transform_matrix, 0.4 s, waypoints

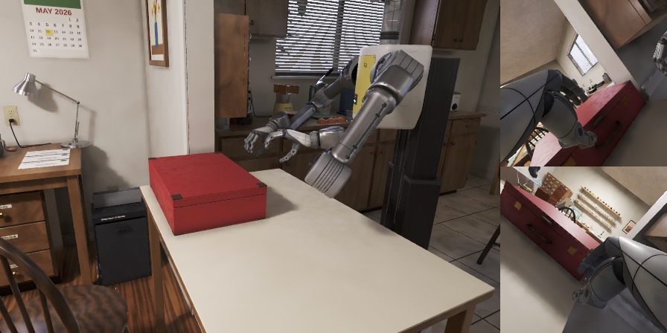R 529 -245 112, 32 30 -90, 65 62 44, 32, tips 15 27 134, 24 75 136, 7 75 135, -11 75 132. L 436 22 187, 66 -10 -74, -73 11 -67, 63, tips 12 -11 134, 25 -90 136, 6 -91 135, -11 -91 131. Base. Camera 473 1286 522, 5 -95 -30, -100 -6 3
right matrix: -0.686 0.654 0.319 0.529 0.727 0.616 0.303 -0.245 0.001 0.440 -0.898 0.112; gripper: 0.032; thumb: 0.015 0.027 0.134; index: 0.024 0.075 0.136; middle: 0.007 0.075 0.135; ring: -0.011 0.075 0.132
left matrix: -0.149 -0.733 0.664 0.436 -0.989 0.111 -0.100 0.022 0.000 -0.671 -0.741 0.187; gripper: 0.063; thumb: 0.012 -0.011 0.134; index: 0.025 -0.090 0.136; middle: 0.006 -0.091 0.135; ring: -0.011 -0.091 0.131
base: 0.000 0.000 0.000

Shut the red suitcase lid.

done
